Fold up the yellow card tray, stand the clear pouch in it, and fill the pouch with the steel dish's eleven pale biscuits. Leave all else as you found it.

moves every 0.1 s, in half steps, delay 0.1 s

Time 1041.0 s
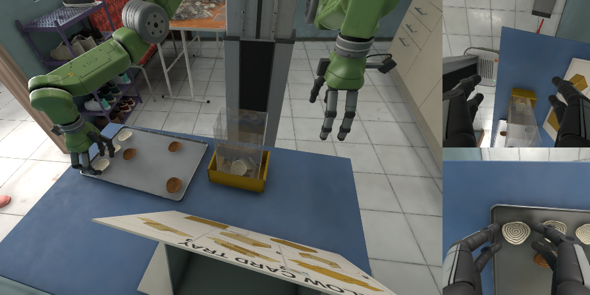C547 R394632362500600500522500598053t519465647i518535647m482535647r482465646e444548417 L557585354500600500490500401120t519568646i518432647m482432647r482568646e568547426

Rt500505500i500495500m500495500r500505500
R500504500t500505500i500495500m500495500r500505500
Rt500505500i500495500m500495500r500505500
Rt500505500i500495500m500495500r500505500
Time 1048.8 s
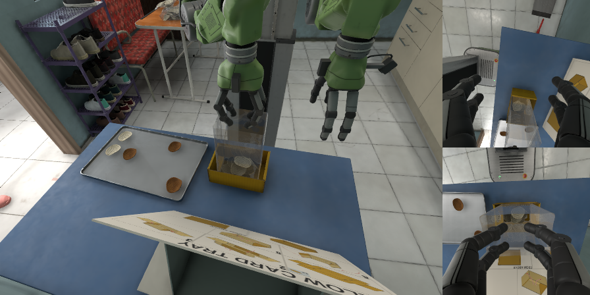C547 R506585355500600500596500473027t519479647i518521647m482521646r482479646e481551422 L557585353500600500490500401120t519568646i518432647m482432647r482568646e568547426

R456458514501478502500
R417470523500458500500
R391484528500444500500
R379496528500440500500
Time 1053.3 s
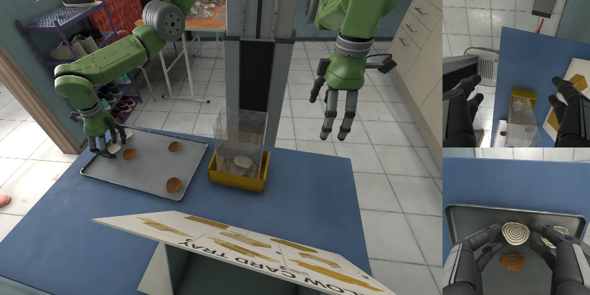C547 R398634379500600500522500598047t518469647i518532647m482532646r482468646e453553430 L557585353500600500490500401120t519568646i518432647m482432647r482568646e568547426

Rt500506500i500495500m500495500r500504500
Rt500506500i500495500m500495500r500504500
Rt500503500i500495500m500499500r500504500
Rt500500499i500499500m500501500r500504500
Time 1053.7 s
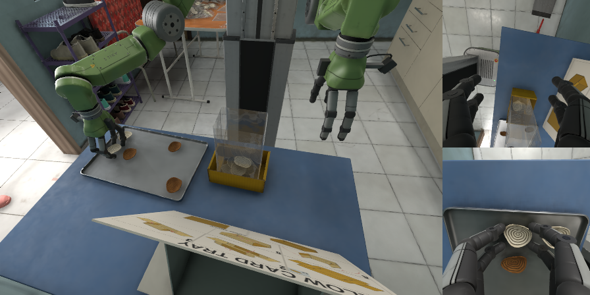C547 R398634379500600500523500597037t518475647i518528647m482527647r482472646e453553430 L557585354500600500490500401120t519568646i518432647m482432647r482568646e568547426

Rr500504500
Rr500504501
Rr500504500
Rt500499500r500505500
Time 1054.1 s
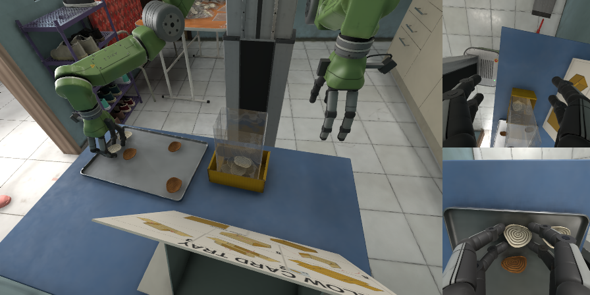C547 R398634379500600500523500597038t518474646i518528647m482528647r482477646e453553430 L557585353500600500490500401120t519568646i518432647m482432647r482568646e568547426

Rr500505500
Rr500505500
Rr500505500
R501494502r500505500
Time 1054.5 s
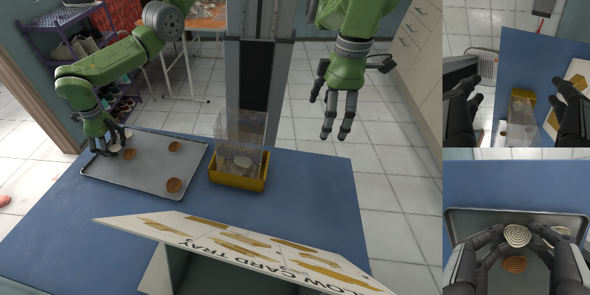C547 R398634379500600500523500597038t518473646i518528647m482528646r482482647e453553430 L557585353500600500490500401120t519568646i518432647m482432647r482568646e568547426

R501480502t500501500i500497499m500497500r500502499
R509452500500504500500t500502499i500496499m500496499r500502498
R525420496500510500500
R553408490500522500500t500501500
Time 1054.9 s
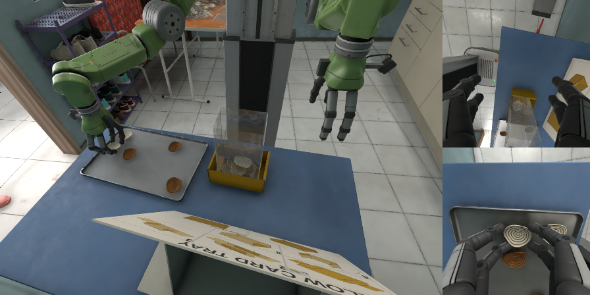C547 R398630379500600500524500597037t518474646i518527646m482527646r482484646e454552431 L557585353500600500490500401120t519568646i518432647m482432647r482568646e568547426

R584414483500536500500m500499500r500502500
R604428479502546499500
R610432476501548497500
R610434476501550497500r500503499
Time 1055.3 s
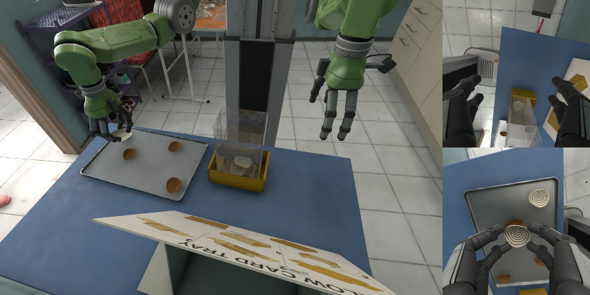C547 R414612376499600500546501589037t518474646i518527646m482526646r482484646e463550436 L557585354500600500490500401120t519568646i518432647m482432647r482568646e568547426

R611432475501550497500
R612432477501548497500
R612432477499548498500
R612434477501550497500
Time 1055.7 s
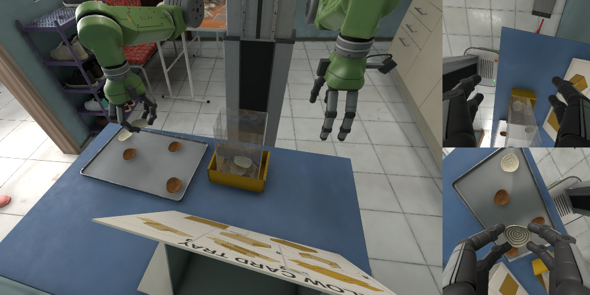C547 R437598370499600500573501568037t518474646i518527646m482526646r482484646e469547440 L557585353500600500490500401120t519568646i518432647m482432647r482568646e568547426

R612434477501550497500
R611436475501550497500t500501500e507476483
R614442476501550497500
R614452476501548497500
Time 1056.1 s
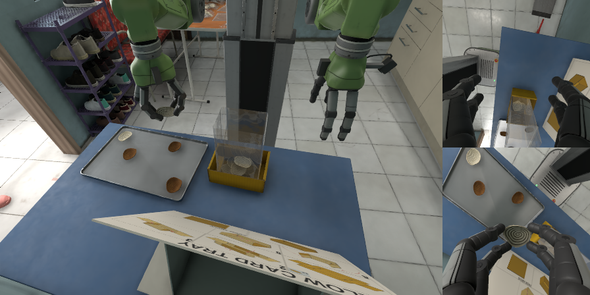C547 R460585365499600500593501538037t518474646i518527646m482526646r482484646e471544439 L557585353500600500490500401120t519568646i518432647m482432647r482568646e568546426

R611468475499546498500
R608484477499544498500
R608494477499542498500
R606500478498542496500
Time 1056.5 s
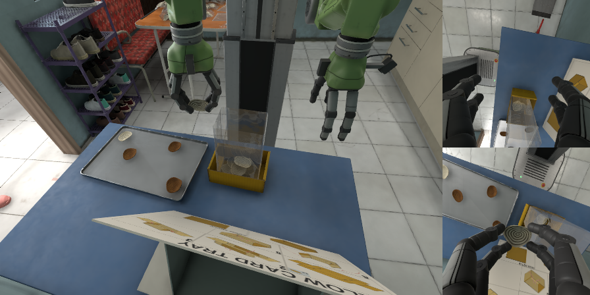C547 R483578360499600500600501505037t518474646i518527646m482526646r482484646e474542432 L557585353500600500490500401120t519568646i518432647m482432647r482568646e568546426

R606504478498544496500
R586528484501536497500
R554564492501520497500
R524594499i500496499
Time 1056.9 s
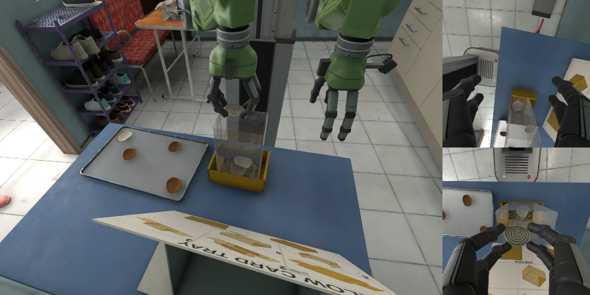C547 R503580355499600501597501476037t518474646i518527646m482526646r482484646e480545423 L557585353500600500490500401120t519568646i518432647m482432647r482568646e568546426

R505604502
R499598503
R499586503t500502500m500498500
R499560503
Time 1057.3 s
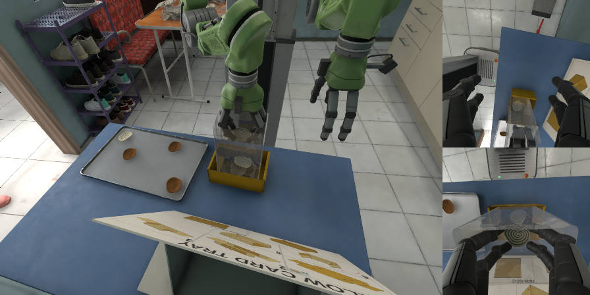C547 R507601355500600501596501474037t518474646i518527646m482526646r482484646e481557424 L557585353500600500490500401120t519568646i518432647m482432647r482568646e568546426

R499530503497500499500
Ri500495499r500504499
Rt500502499
hold
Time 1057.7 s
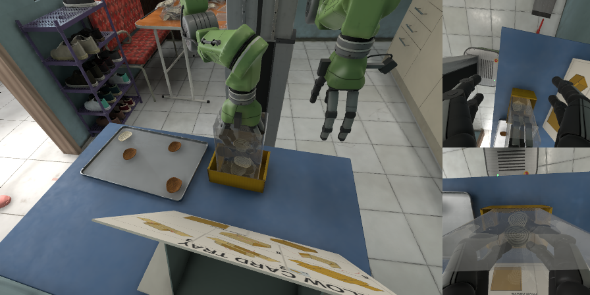C547 R507609355500600501596500473036t518475647i518527646m482525646r482484646e480560426 L557585353500600500490500401120t519568646i518432647m482432647r482568646e568546426

hold
hold
R498498501
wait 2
R499500503
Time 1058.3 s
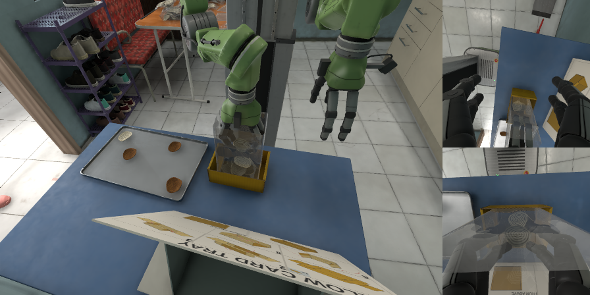C547 R506609355500600500596500474036t518475646i518527646m482525646r482485646e480560426 L557585353500600500490500401120t519568646i518432647m482432647r482568646e568546426

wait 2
Rm500498500
Rt500499500i500499500m500501500r500497500
Rt500493500i500504500m500507500r500487500
Rt500490500i500508500m500510500r500481500
Rt500491500i500508500m500509500r500483500
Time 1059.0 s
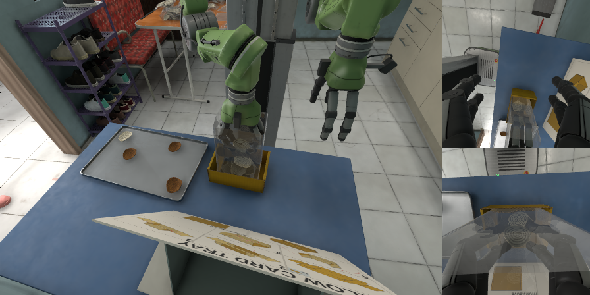C547 R506609355500600500596500474039t518473646i518528646m482527646r482481646e480560426 L557585353500600500490500401120t519568646i518432647m482432647r482568646e568546426

Rr500490500
hold
hold
hold
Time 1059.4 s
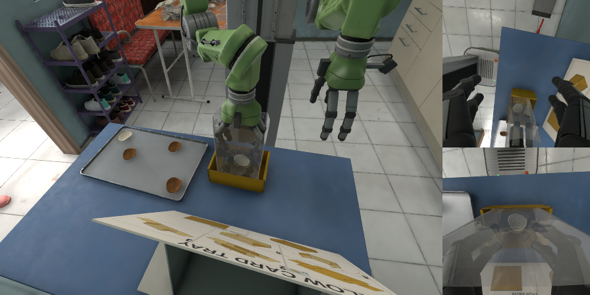C547 R506609355500600500596500474055t518464646i518535646m482535646r482465646e480560426 L557585353500600500490500401120t519568646i518432647m482432647r482568646e568546426

hold
hold
hold
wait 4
R499496503t500502500i500498500m500498500r500502500
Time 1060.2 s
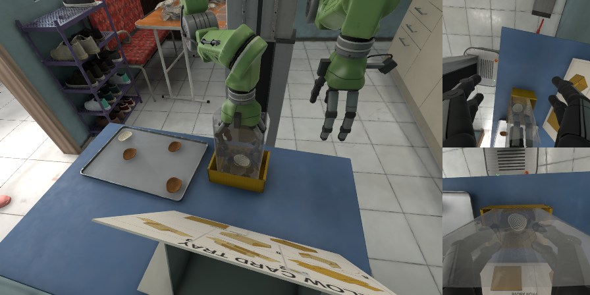C547 R506609355500600500596500474055t518464646i518535646m482535646r482464646e480560426 L557585353500600500490500401120t519568646i518432647m482432647r482568646e568546426

R499492503t500507500i500492500m500493500r500508500
R498490501t500511500i500488500m500488500r500512500
R498490501t500511500i500488500m500488500r500512500
R499488503t500505499i500492498m500492498r500508498
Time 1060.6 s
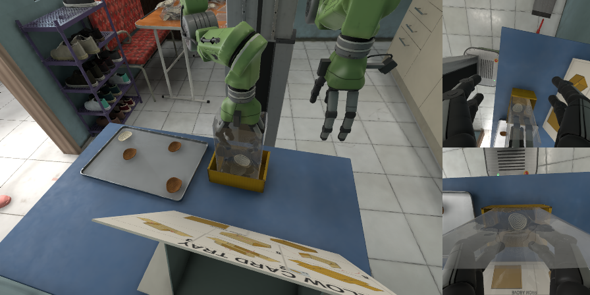C547 R506608355500600500596500474042t518471646i518529647m482529646r482471646e480560426 L557585353500600500490500401120t519568646i518432647m482432647r482568646e568546426

R499480503t500517494i500476491m500476491r500524491
R499454503t500526489i500464482m500464482r500536482
R501426502t500523490i500469484m500469485
R501412502t500488506i500517508m500515507r500485507
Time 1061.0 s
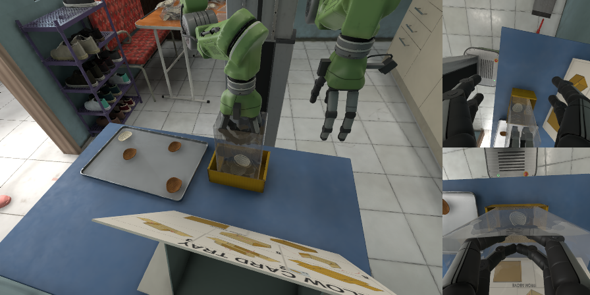C547 R506603355500600500596500474000t518491641i518504639m482506639r482494639e480559425 L557585353500600500490500401120t519568646i518432647m482432647r482568646e568546426

R501428502
R501464502t500489505m500515506e502470495 Le500502500
hold
R498500501
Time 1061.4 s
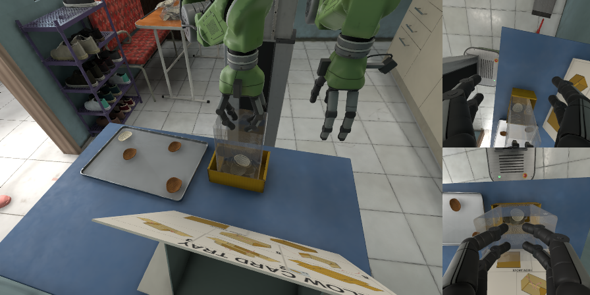C547 R506589355500600500596500474024t518479647i518519646m482519646r482481646e481552423 L557585353500600500490500401120t519568646i518432647m482432647r482568646e568546426

hold
hold
R500456504
R500418504
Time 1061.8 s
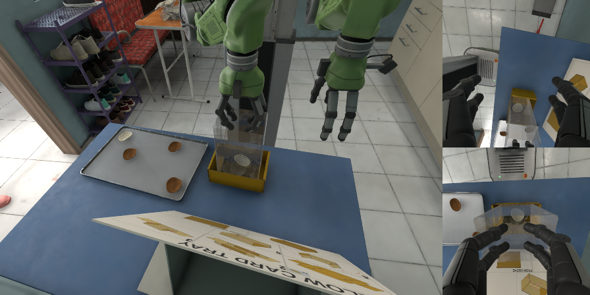C547 R506588355500600501596500474025t518479647i518520647m482521646r482480646e481552423 L557585353500600500490500401120t519568646i518432647m482432647r482568646e568546426

R500432504
R500474504500500500500
R499496503
hold
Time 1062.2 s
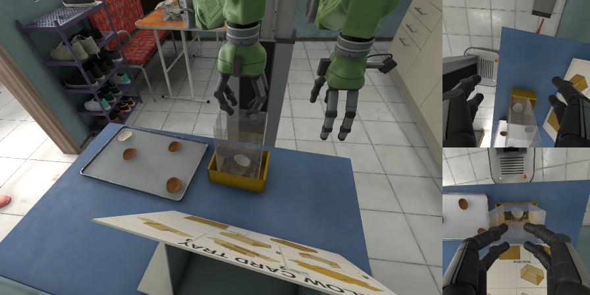C547 R506578355500600500596500474025t518479647i518520647m482521646r482480646e481543423 L557585354500600500490500401120t519568646i518432647m482432647r482568646e568546426

hold
R452500521500518500500t500503500i500497500m500498500r500502500
R406500540500534500500t500506500i500495500m500495500r500504500
R383500553500542500500i500495500
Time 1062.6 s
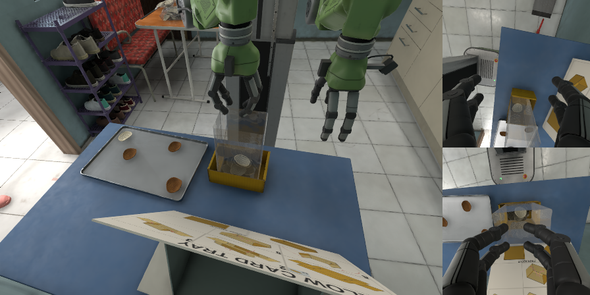C547 R500578357500600500594500466023t518481647i518519647m482520646r482480646e480543424 L557585353500600500490500401120t519568646i518432647m482432647r482568646e568546426

R382500551500544500500t500505500i500495500m500495500r500504500
R383508548501544502500m500496500r500504500
R386520546501542502500t500503499i500496499m500497499r500503499
R388536545501540502500t500507497i500490496m500490496r500509497
